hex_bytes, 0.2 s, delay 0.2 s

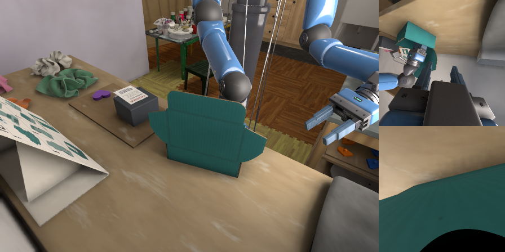R 99 487 434, -8 98 -19, -92 0 39, 66. L 323 348 402, -81 50 -30, 35 0 -94, 48. Base. Camera 1286, 1 64 77, 100 -1 0

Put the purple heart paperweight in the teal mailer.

82880570B8008008004CE8008008008008008007CD800800800
